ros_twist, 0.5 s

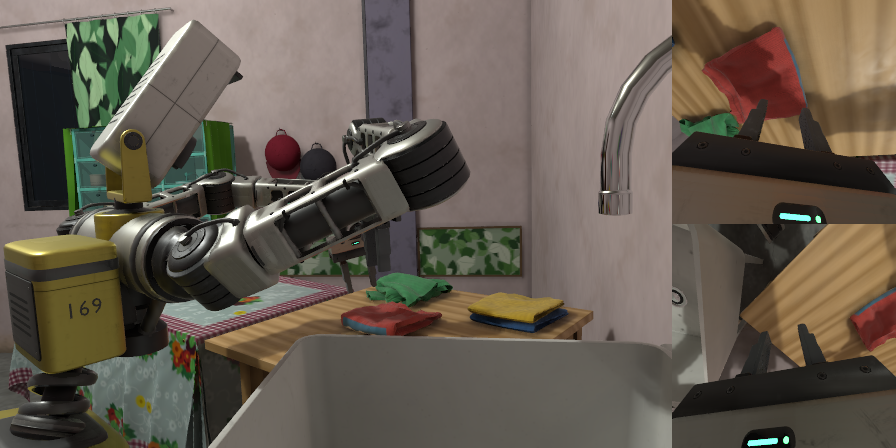R 365 -223 222, 5 0 -100, 42 91 2, 39. L 555 5 114, 22 3 -97, -83 53 -18, 45. Base. Camera -309 -838 400, 68 72 -12, 72 -69 -5

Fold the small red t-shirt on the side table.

right_twist: {linear: {x: -0.041, y: 0.007, z: 0.000}, angular: {x: -0.02, y: 0.06, z: 0.18}}
right_gripper: {position: 0.039}
left_twist: {linear: {x: -0.006, y: -0.022, z: -0.032}, angular: {x: -0.17, y: 0.02, z: 0.71}}
left_gripper: {position: 0.045}
cmd_vel: {linear: {x: 0.000, y: 0.000}, angular: {z: 0.000}}
